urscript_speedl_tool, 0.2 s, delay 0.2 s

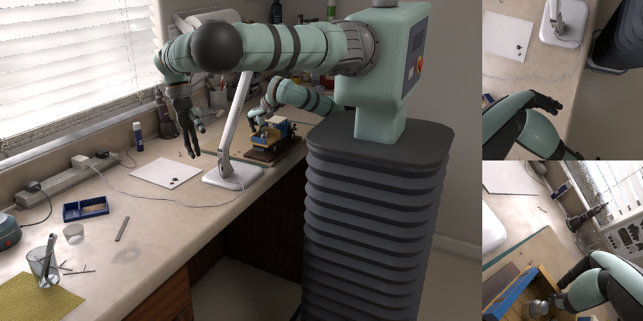R 36 529 1330, 7 98 18, -82 -5 57, 0, tips 13 29 105, 14 46 106, 5 38 53. L -115 381 908, 39 57 -72, 27 -82 -50, 81, tips 13 10 103, 18 -89 104, 3 -90 105. Base. Camera 612, -2 43 90, 100 4 0

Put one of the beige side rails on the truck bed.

speedl(in_tool([0.001, 0.000, -0.005, 0.00, 0.00, 0.00]), a=5) # right
rq_move(236) # right
set_thumb([-0.001, -0.015, 0.000]) # right
set_index([-0.001, 0.010, 0.000]) # right
set_middle([0.000, 0.000, 0.000]) # right
speedl(in_tool([0.000, 0.000, 0.000, 0.00, 0.00, 0.00]), a=5) # left
rq_move(0) # left
set_thumb([0.000, 0.000, 0.000]) # left
set_index([0.000, 0.000, 0.000]) # left
set_middle([0.000, 0.000, 0.000]) # left
set_base([0.000, 0.000, 0.00])
